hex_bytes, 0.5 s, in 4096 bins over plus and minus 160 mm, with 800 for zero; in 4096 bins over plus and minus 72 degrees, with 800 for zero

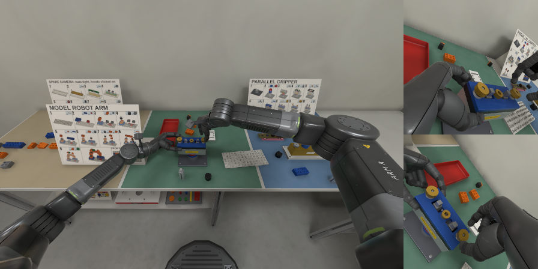R 9 463 450, 0 100 0, -40 0 92, 18, tips 15 24 125, 15 70 126, 6 44 74, -10 40 66, -21 39 60. L -103 518 453, 94 34 -1, -1 0 -100, 51, tips 15 -14 124, 24 -80 126, 6 -80 125, -10 -43 56, -22 -42 51. Base. Head 0 45. Camera 1471, 0 71 71, 100 0 0

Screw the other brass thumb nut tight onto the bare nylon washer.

7FC8008D1800800800CF98008008008008008008008008008008008008008008008028008048008008009E5800800800800800800800800800800800800800800800800800800800800
